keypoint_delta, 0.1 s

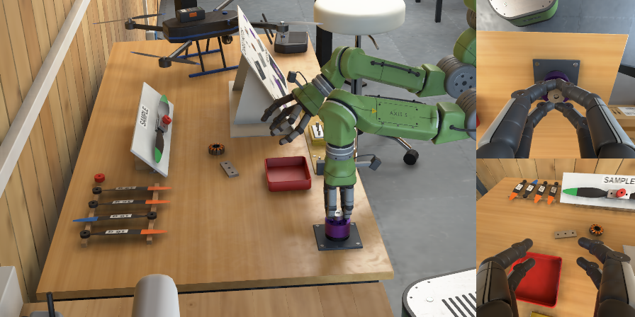R 56 871 1766, -76 62 -19, -23 0 97, 71, tips 18 -43 147, 18 43 147, -18 43 147, -18 -43 147. L 182 929 1441, -1 100 0, 3 0 -100, 0, tips 20 4 146, 18 -3 146, -18 -4 146, -18 2 145. Base. Camera 994, -2 48 88, 100 4 0

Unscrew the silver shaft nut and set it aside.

R500500500502500495500500504t500500500i500500500m500500500r500500500 L501501500511500502491500496t499482490i500523486m500525485r500478486 B500500500
